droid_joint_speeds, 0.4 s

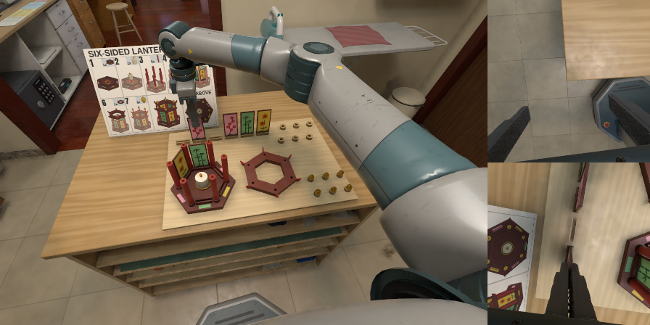R joints 88 7 -87 62 -94 91 -30, 722 2 101, 0 0 -100, -100 7 0, 3. L joints -9 113 14 127 110 -80 40, 409 443 229, 0 0 -100, 0 -100 0, 128. Torso joints 657. Base. Head -14 50. Camera 129 -17 577, 62 -16 -77, -25 -97 0

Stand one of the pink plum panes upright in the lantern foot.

[0.06, 0.02, 0.03, 0.03, 0.04, 0.06, 0.16, 1.00, 0.00, 0.00, 0.00, 0.00, 0.00, 0.00, 0.00, 0.00, 0.000, 0.000, 0.000, 0.000, 0.00, 0.00]
